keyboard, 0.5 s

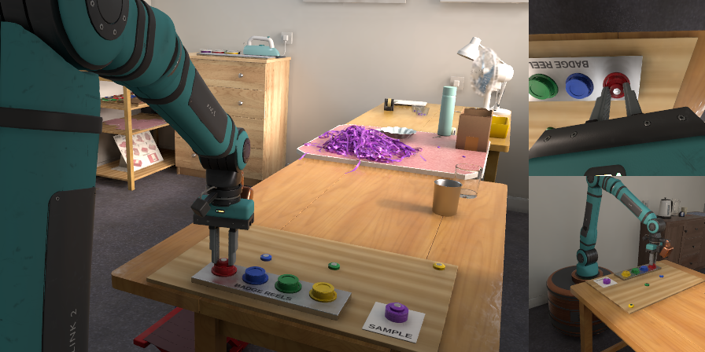R -69 456 951, 0 100 0, -97 0 22, 24. Camera 508, 1 29 96, 100 -3 0

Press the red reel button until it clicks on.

> r9 s1 z15
